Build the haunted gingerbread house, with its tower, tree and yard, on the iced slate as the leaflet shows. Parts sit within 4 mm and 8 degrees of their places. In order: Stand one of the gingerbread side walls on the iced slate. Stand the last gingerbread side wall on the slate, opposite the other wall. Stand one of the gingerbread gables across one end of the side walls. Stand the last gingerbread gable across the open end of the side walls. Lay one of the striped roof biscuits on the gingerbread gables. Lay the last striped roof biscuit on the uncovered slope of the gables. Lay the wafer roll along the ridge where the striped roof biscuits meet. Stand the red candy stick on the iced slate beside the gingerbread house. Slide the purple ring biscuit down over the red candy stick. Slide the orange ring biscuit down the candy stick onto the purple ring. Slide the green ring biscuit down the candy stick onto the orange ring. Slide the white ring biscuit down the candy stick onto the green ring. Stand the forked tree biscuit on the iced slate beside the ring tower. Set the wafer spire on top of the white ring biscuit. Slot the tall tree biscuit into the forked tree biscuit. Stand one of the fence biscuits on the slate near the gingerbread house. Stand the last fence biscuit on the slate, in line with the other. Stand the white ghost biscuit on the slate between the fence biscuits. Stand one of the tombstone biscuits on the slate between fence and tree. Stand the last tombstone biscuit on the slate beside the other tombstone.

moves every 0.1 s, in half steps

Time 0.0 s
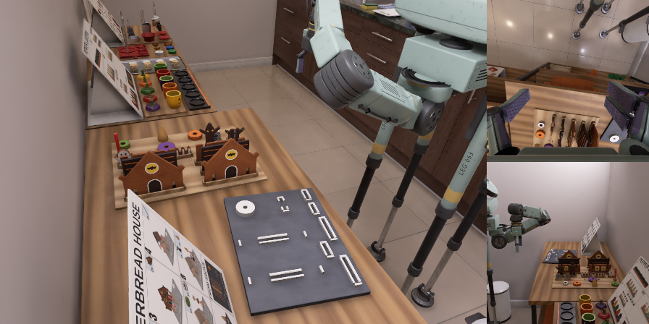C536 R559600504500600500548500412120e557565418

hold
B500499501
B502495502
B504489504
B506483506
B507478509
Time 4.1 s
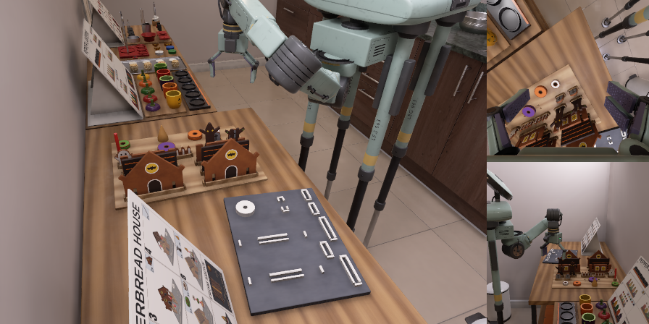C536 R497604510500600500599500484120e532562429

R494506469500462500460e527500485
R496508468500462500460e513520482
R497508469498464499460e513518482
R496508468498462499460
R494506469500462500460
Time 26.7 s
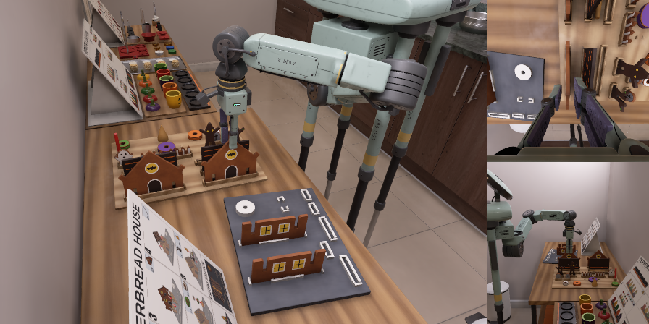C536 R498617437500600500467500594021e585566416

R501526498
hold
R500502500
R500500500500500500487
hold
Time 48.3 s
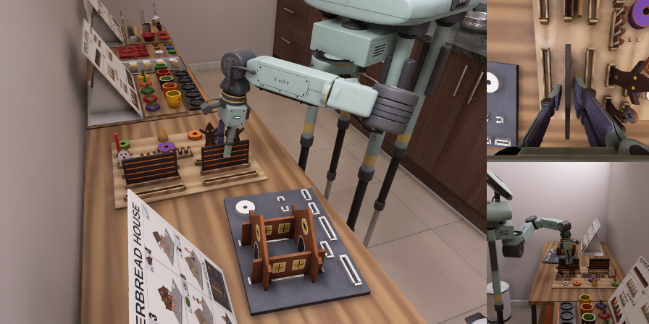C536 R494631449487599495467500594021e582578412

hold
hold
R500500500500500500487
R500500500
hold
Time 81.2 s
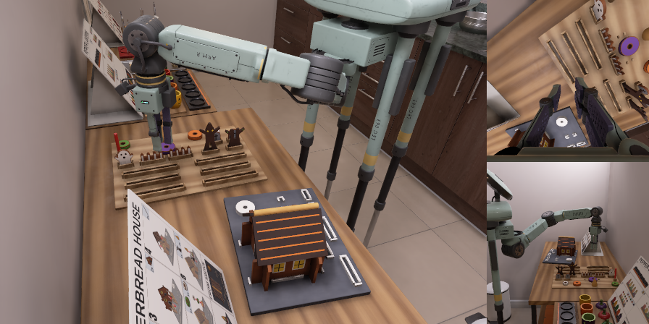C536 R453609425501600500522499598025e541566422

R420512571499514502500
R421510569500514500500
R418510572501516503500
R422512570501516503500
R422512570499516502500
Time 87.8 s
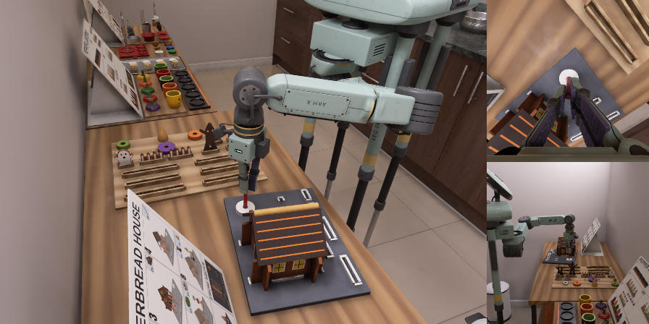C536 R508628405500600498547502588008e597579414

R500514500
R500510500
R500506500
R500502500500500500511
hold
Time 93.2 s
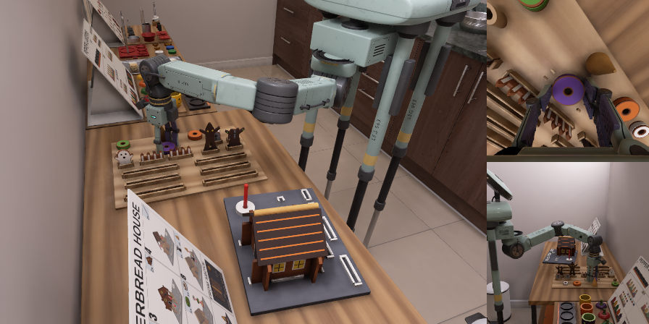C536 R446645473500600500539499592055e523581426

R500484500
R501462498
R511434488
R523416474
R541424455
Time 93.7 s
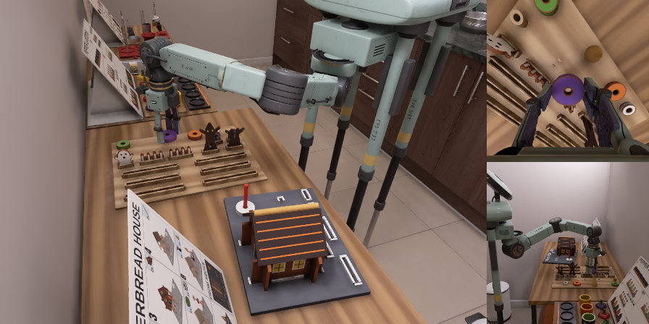C536 R450630469500600500539500592055e527575425

R558444438
R568466426
R572480424
R573486422
R576488419
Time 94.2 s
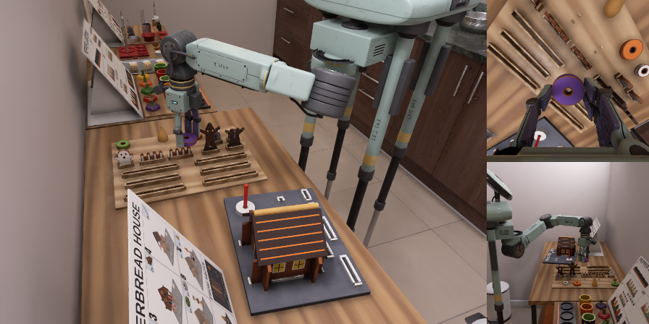C536 R466622451500600500539500592055e550572416

R572488421
R573488419
R575488420
R576486419
R573486422
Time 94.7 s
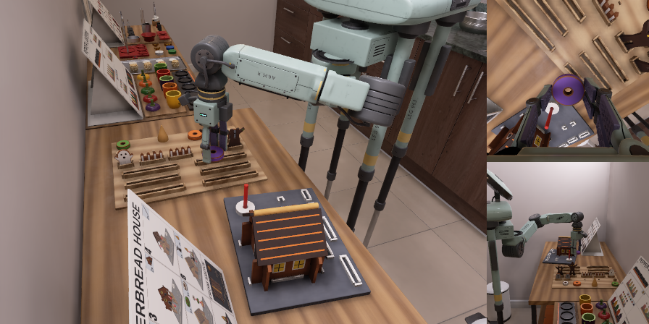C536 R489618427500600501539500592055e574574412

R572486421
R573486419
R569488424
R559496436
R542508454e540502508
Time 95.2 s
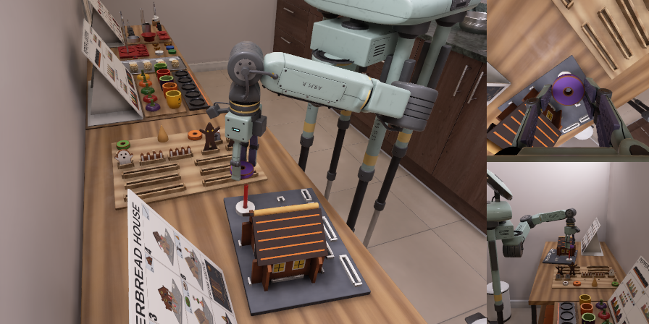C536 R506616408500600501539499592055e593577414

R521522476e526488511
R508530491e513492506
R501522498
hold
hold
hold
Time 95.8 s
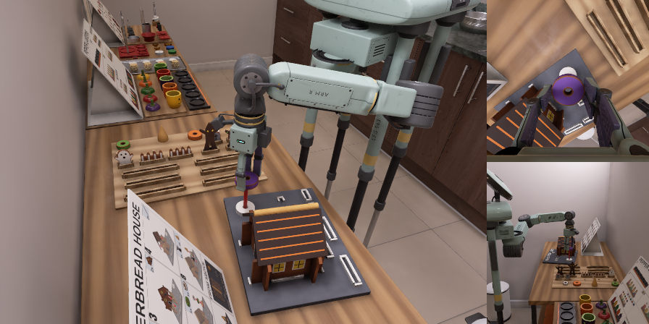C536 R508621405500600500539500592055e596576415

R499508502
R499516502
R500520500
R501524498
R500532500
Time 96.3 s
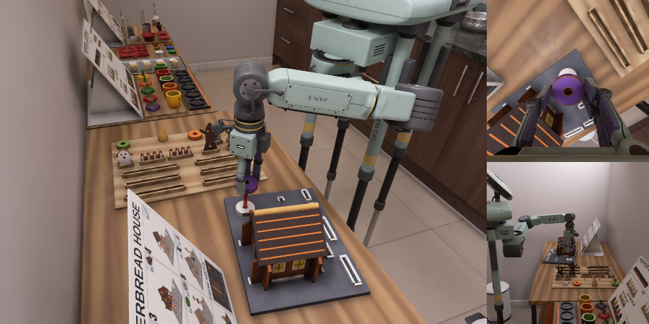C536 R508625406500600500539500592055e597578414

R500542500
R500546500
R500548500
R500544500
R500538500
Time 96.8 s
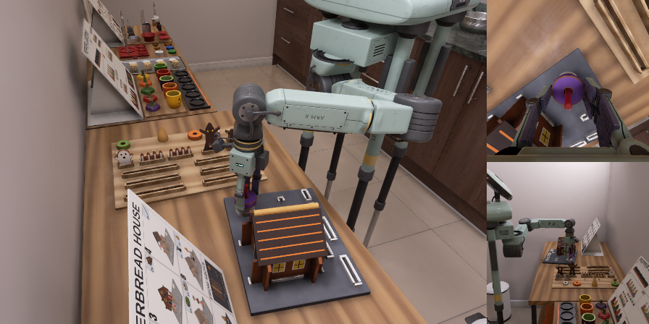C536 R508636406501600500539499592055e598584413

R500526500
R500514500
R500506500
R500502500500500500512
hold
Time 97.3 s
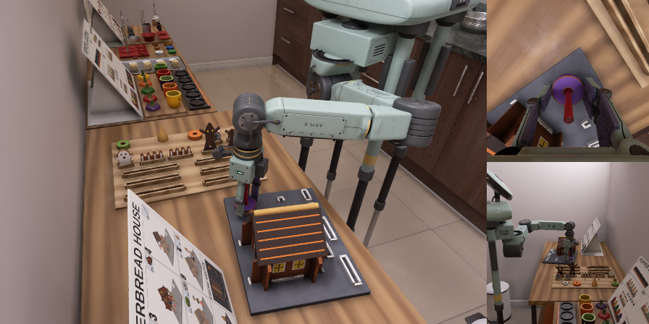C536 R508641406500600500539500592055e598586413

hold
hold
hold
hold
R500484500
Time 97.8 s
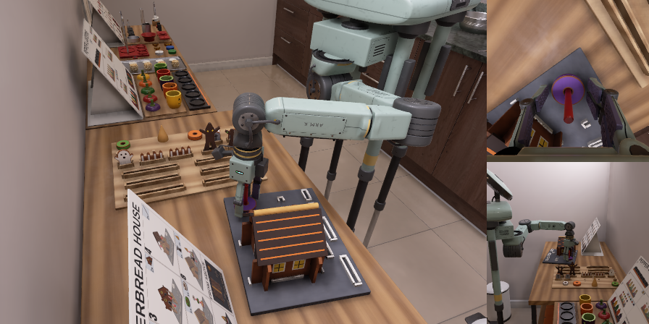C536 R508641406501600500539499592067e598586413

R500464500
R498434506
R494414513
R484408530
R476420549
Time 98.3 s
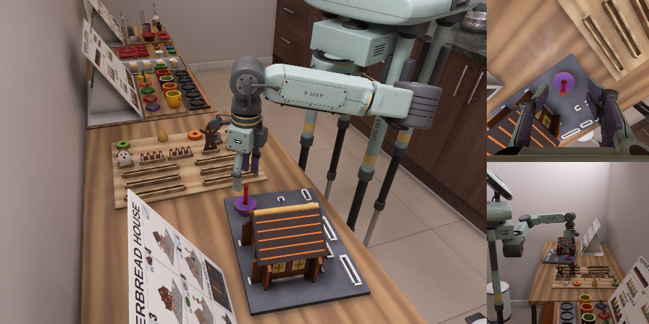C536 R507623409500600500539500592067e595576414

R467442569500502500500
R461464585500504500496
R454482595
R453496596501504498500
R454502595503504499500
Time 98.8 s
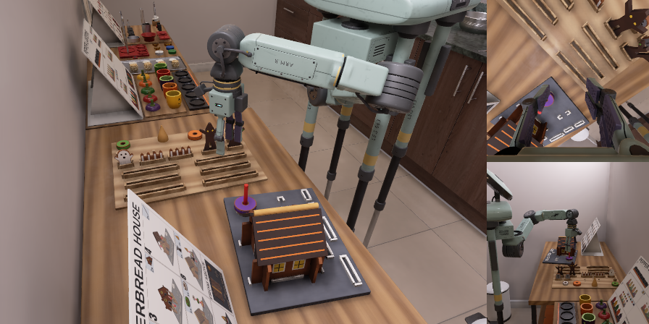C536 R495614434501600500542500591063e583568415

R456502596502502501500e433500495
R455502597502504501500e424510494
R454502595e421500501
R455502593500502500500e420492510
R457502594499502502500e411510509
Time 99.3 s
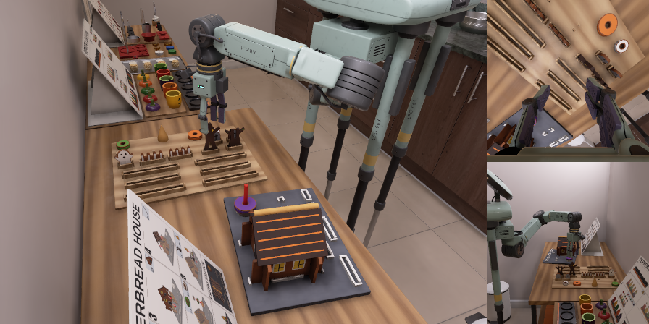C536 R484614457501600500543500590063e562566416

R455502597502504501500e406512513
R454502595e412496525
R456508591502504501500e415494531
R459516588e410520528
R466528571e425530521
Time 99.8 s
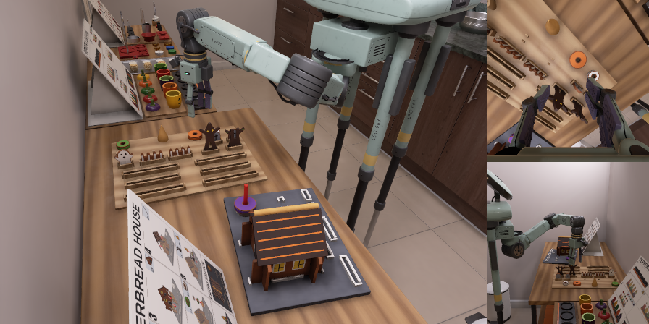C536 R471617485500600500546500589063e537568422

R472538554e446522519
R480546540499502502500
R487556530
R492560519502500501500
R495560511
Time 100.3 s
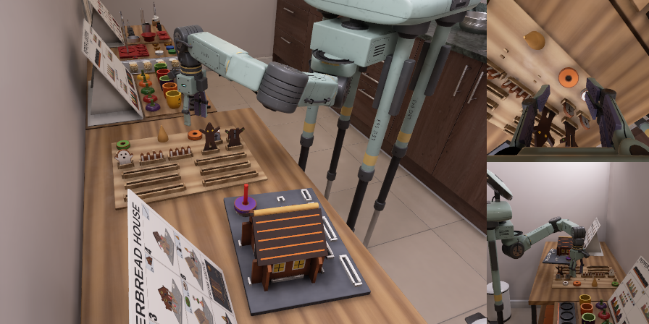C536 R466631494500600500546500589063e526574426

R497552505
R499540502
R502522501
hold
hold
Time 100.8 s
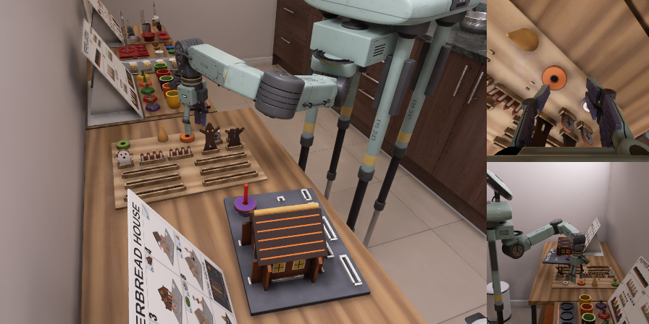C536 R466638494500600500547500589063e525578425

hold
hold
hold
R495500497500504500500
R488500492500510500500
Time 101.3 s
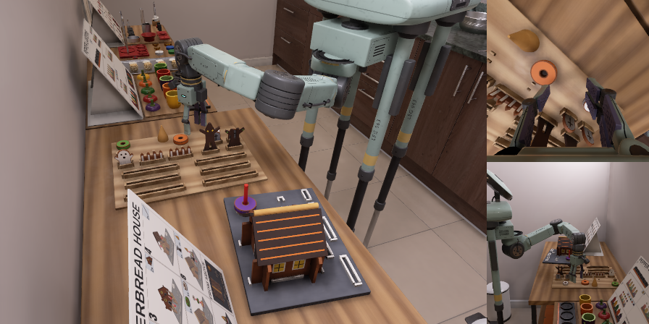C536 R466638494500600500548500588063e525578425

R480500486500516500500
R474500482500522500500
R469502478500526500500
R470502480500524500500
R477500484500518500500
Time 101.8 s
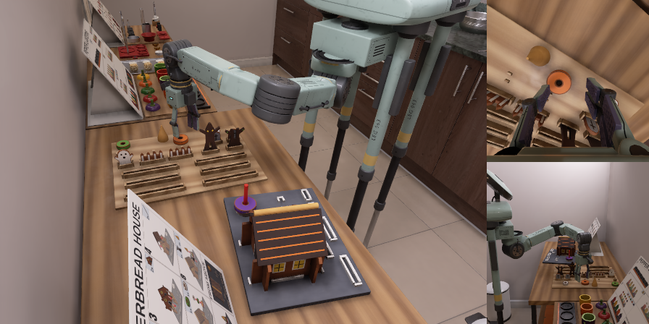C536 R458639489500600501565499576063e523581426

R487500491499512502500
R493500495
hold
hold
hold
R493514495
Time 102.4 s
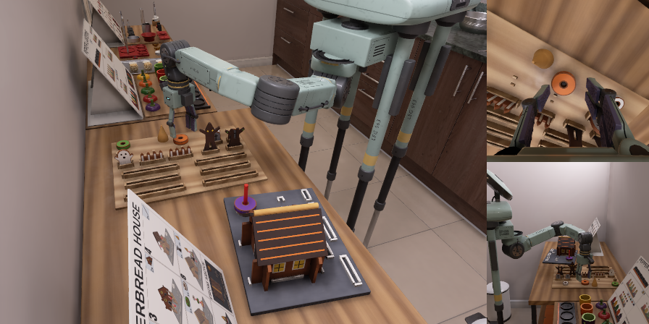C536 R457639488500600500568500573063e523581426

R488528492
R490530493
R497524498
R500514500
hold
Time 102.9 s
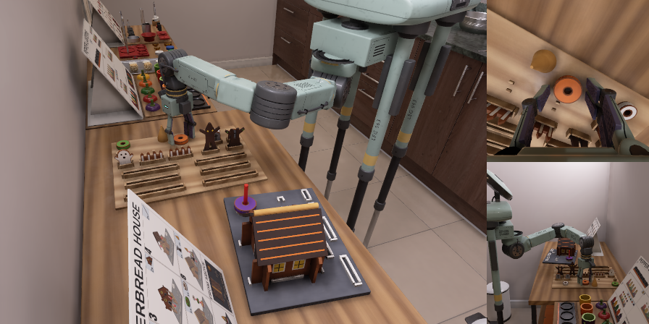C536 R455645487500600500568500573063e522584425

hold
R500500500500500500483
hold
hold
hold
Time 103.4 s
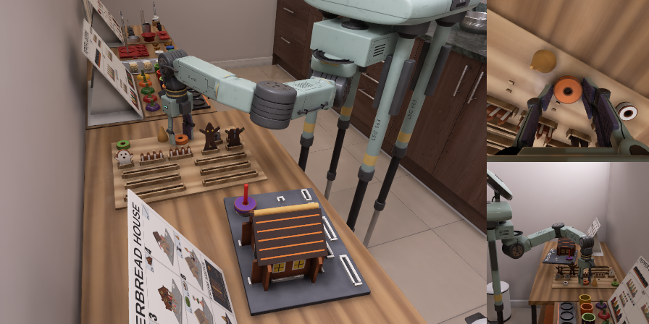C536 R455645487500600500568500573052e522584425

hold
hold
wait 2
R500484500
R500464500
R502436497
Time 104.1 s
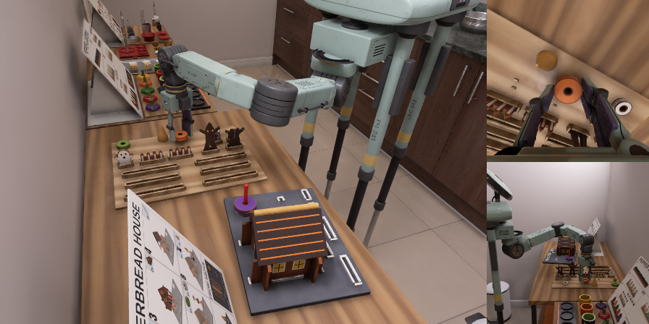C536 R455641487500600500568500573048e522583426

R506416492
R513410477
R523414463
R536428445
R546448430
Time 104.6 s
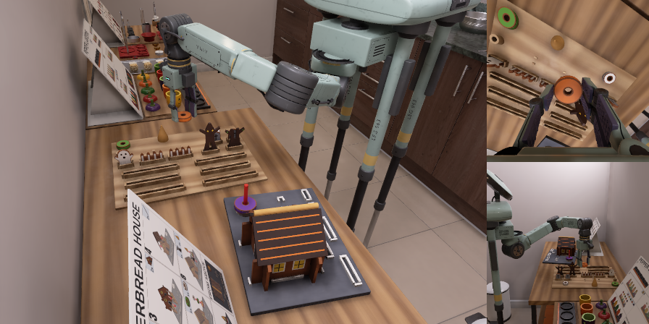C536 R460619479499600500568500573048e531573424

R551470419e571504464
R555484417
R556492415
R556494415499500497500
R556496412
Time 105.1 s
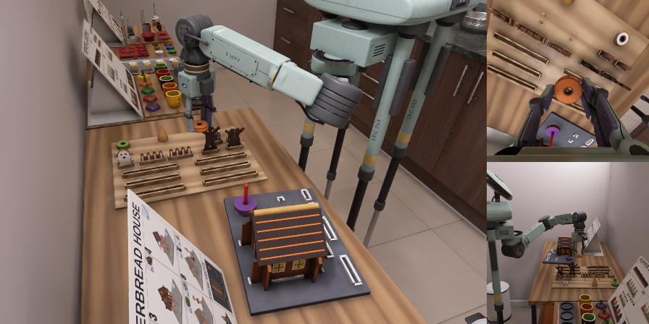C536 R477614454500600500568500573048e553575414

R554496415e586488489
R557496413e591482495
R557494413
R554494415
R555494414e576488506
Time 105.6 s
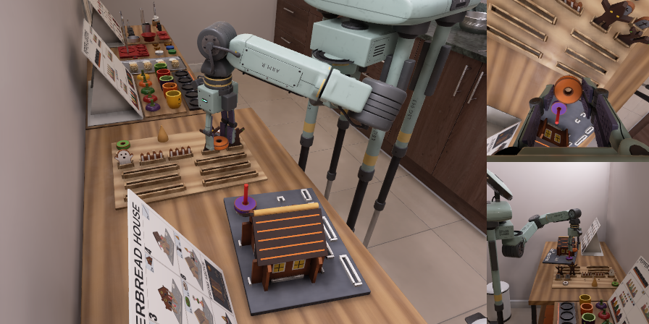C536 R490613433500600500568500573048e575576412

R556494415e574482512
R555494417
R552496417
R547502425
R538520446e541494511
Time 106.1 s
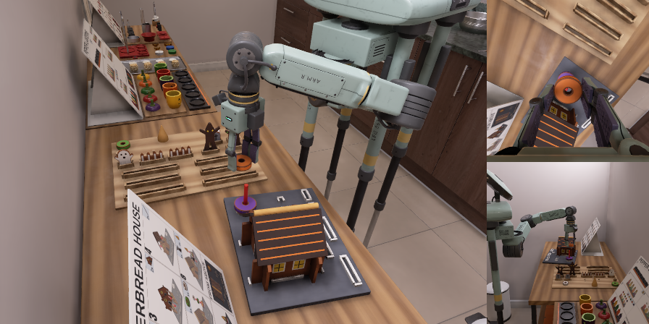C536 R506612409500600501568500573048e592576414

R525538464e534490511
R513540482e519502504
R502536494
R500520500
hold
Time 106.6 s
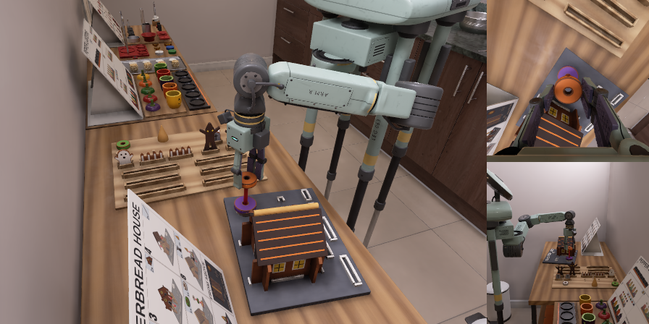C536 R508621405500600500568500573048e596577415

R500500500
hold
hold
R500508500
R500518500
R500524500
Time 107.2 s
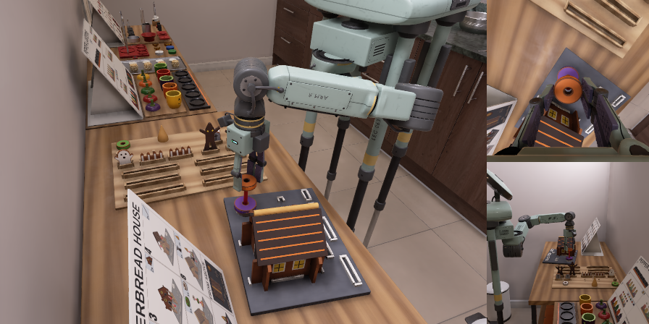C536 R508623405500600500568500573048e597578414

R500526500
R500538500
R500548500
R500548500502500501500
R500544500
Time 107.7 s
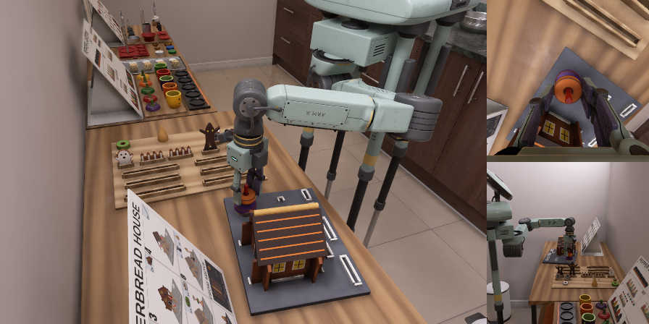C536 R508634405500600501568500573048e597583413

R500532500
R500518500
hold
R500500500500500500512
hold
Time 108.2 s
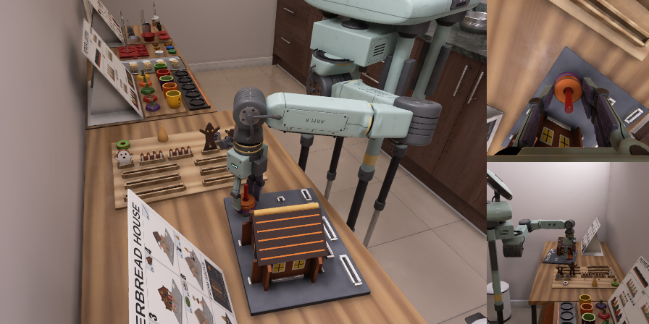C536 R508638405500600501568499573052e598585413

hold
hold
hold
hold
R499486502
R495468504
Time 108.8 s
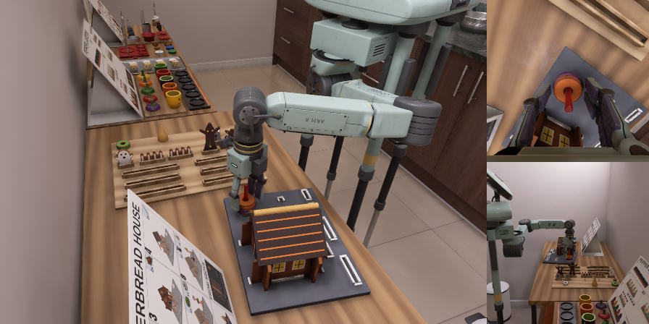C536 R508637406500600501568499573060e598584413

R481450514
R466444525
R443462541500496500500
R428482552500490500496
R419496558500488500500
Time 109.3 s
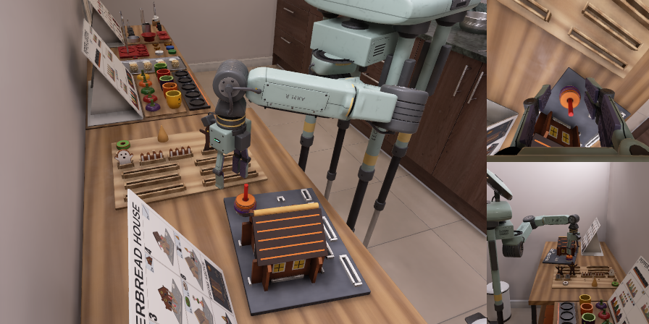C536 R496626414500600501565499576060e586577412

R417502560500490500500
R416504561500492500500
R416504561500492500500
R416504561499492502500
R417502560499492502500
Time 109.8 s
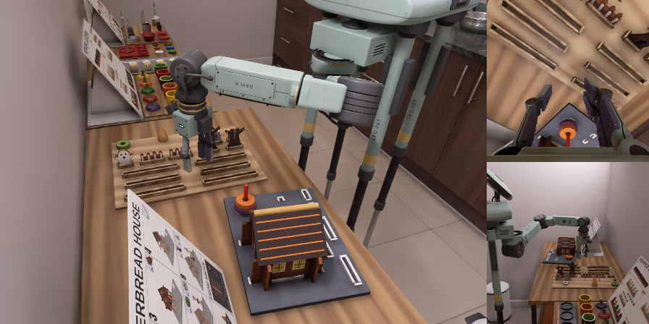C536 R474627430501600500559499581056e562574413

R416502561499492502500
R416502561500492500500
R416504561500492500500
R417504560501490503500
R417502560501490503500
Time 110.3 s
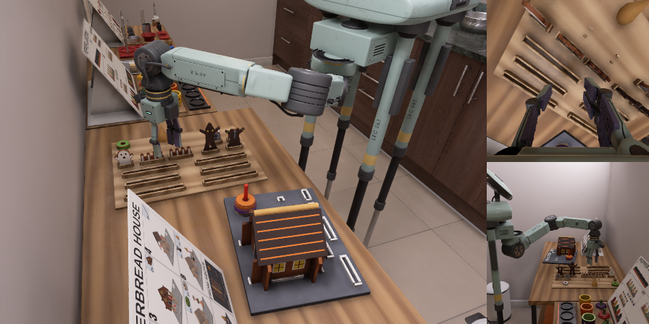C536 R451627447501600501551499586056e536573421

R419502558499492502500
R415504560499492502500
R416504559499492502500
R416504561499492502500
R417504560499492502500
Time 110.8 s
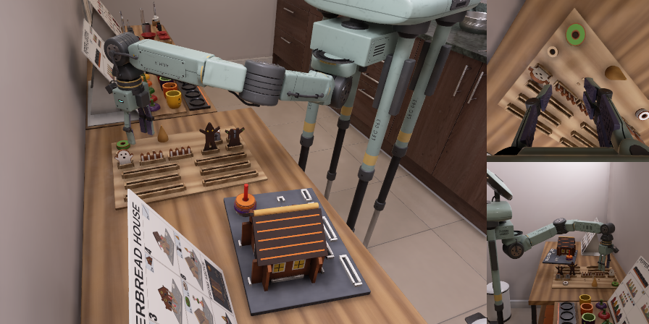C536 R428628463501600500544499590056e513575436

R419504558501490503500
R429510550501490503500
R447526539
R464542524
R482544509
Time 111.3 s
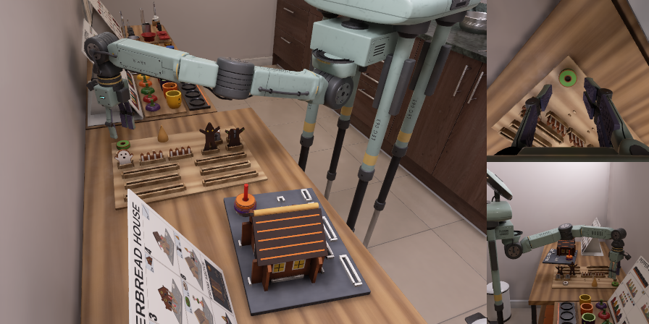C536 R412633476501600501539499592056e498580452

R493538503
R500522500
hold
hold
hold
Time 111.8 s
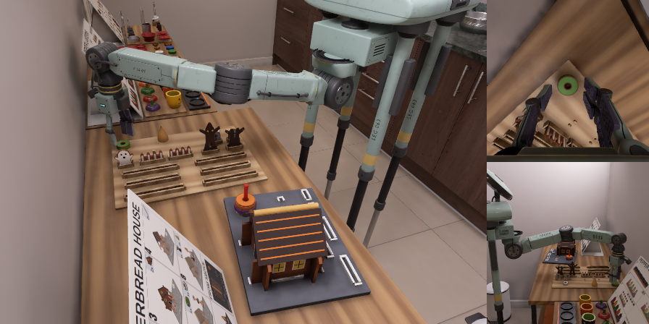C536 R411639476500600500539500592056e498583452

R501514498
R501528498
R501532498
R502524501
R502512501
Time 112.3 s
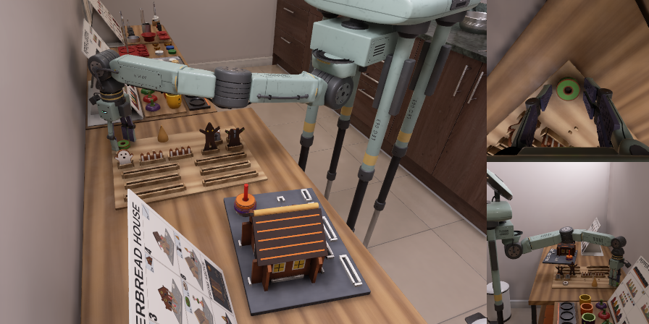C536 R411644476500600500539500592056e498585450

hold
hold
R500500500500500500483
hold
hold
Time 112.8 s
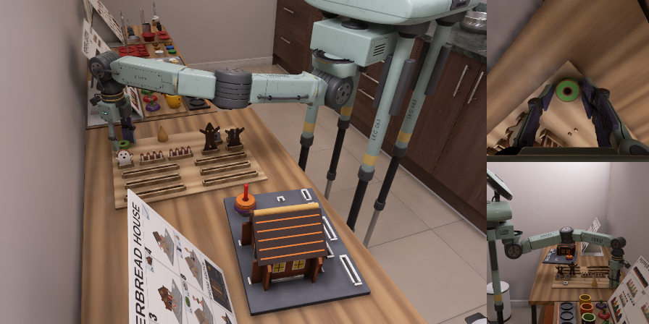C536 R411645476500600500539500592047e498586450

hold
hold
hold
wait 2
R501486498
R502468497
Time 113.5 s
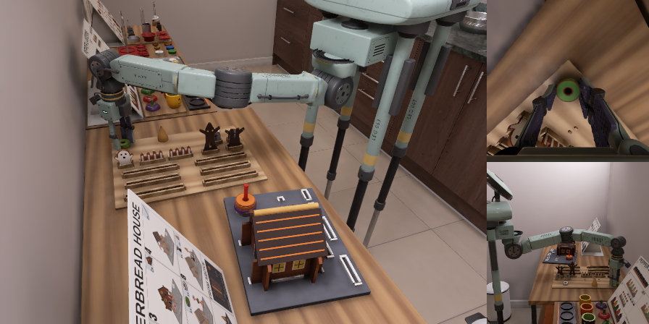C536 R411643476500600500539500592041e498585450

R515452489
R530448477
R554458460
R572472448
R583480440
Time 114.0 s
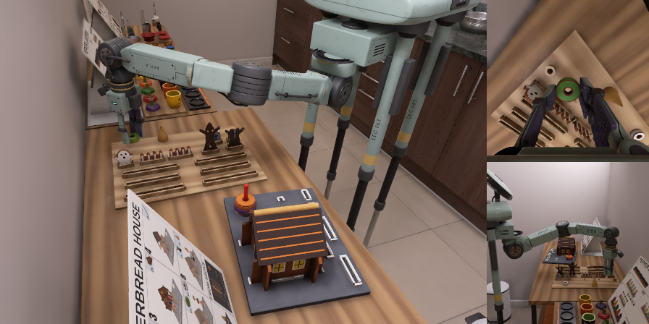C536 R422633468499600500539500592041e508578440

R581482442
R584484439
R584484439
R583482440
R583482440
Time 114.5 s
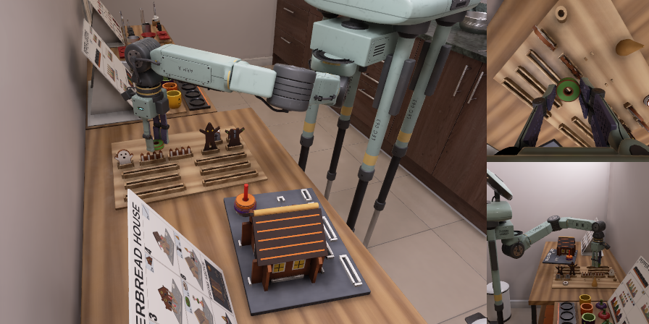C536 R447627450499600500539500592041e531573424

R583484440
R583484440
R584482439
R583482440
R583482440
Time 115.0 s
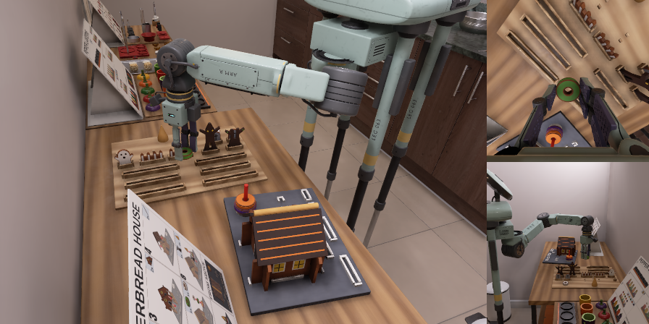C536 R469623434499600500539500592041e556570415

R581484442
R583484440
R584482439
R584482439
R583482440
